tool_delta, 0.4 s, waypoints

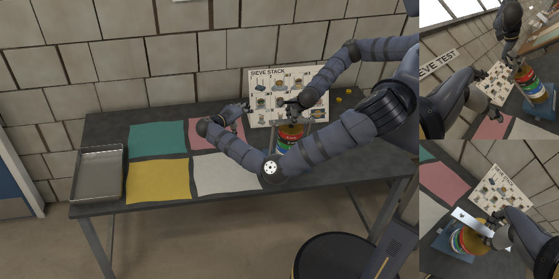R 321 1043 1207, 3 100 0, -13 1 99, 21, tips 14 29 124, 24 65 125, 7 65 125, -10 43 56, -22 42 51. L 102 977 1120, 38 82 43, -54 58 -61, 96, tips 15 12 123, 21 -106 124, 4 -106 125, -13 -107 122, -28 -104 102. Base. Camera 1324, -2 69 72, 100 3 0

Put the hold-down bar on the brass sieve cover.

R500500506500500500485t502515496i499494498m499492497r500500500l501500500 L500500500i500500500m500500500
